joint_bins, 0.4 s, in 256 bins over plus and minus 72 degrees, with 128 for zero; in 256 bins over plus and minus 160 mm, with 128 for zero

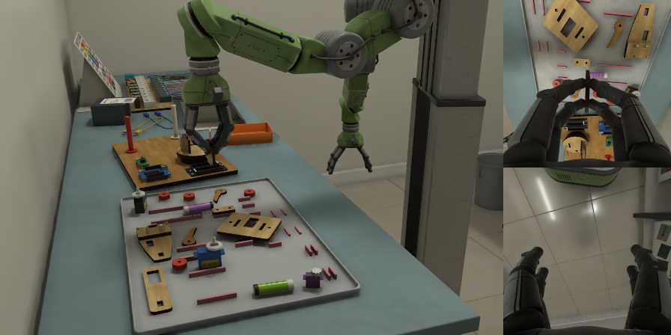R joints 92 -13 24 45 162 66 62, 71 -458 601, 0 0 -100, 99 13 0, 126, tips 18 -74 147, 18 74 147, -18 74 147, -18 -74 147. L joints 24 -14 67 61 119 149 -62, 455 366 976, 0 1 -100, 92 39 0, 0, tips 18 8 146, 18 -8 146, -18 -8 146, -18 8 146. Torso joints 790. Base. Camera 284 1371 1314, 8 -93 -36, -100 -7 -3

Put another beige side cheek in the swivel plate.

128 128 128 128 128 128 128 255 128 128 128 128 128 128 128 128 128 128 128 128 102 131 122 132 124 133 152 1 128 128 128 128 128 128 128 128 128 128 128 128 128 128 128 128
